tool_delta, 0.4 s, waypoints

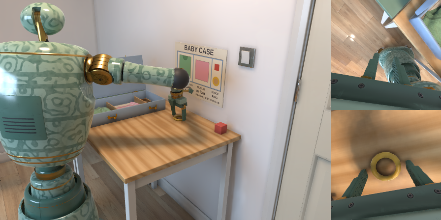R 76 570 1391, 10 99 8, 57 1 -82, 85. L -650 431 1380, 11 99 8, 92 -7 -39, 30. Base. Camera 592, 0 36 93, 100 0 0

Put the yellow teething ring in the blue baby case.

R499500508500500500500 L500500500 B500500500
